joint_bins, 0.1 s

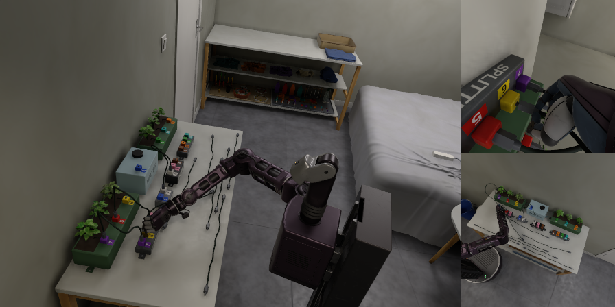R joints 86 32 -111 89 -41 -4 57, 612 21 82, 86 24 -46, -26 97 2, 0, tips 15 28 90, 16 42 91, 6 38 53, -8 36 47, -18 35 43. Torso joints 579. Base. Camera 77 785 1075, 24 -79 -57, -92 -37 12

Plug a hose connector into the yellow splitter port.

126 128 130 127 127 129 127 0 128 128 128 128 128 128 128 128 128 128 128 128 128 128 128 128 128 128 128
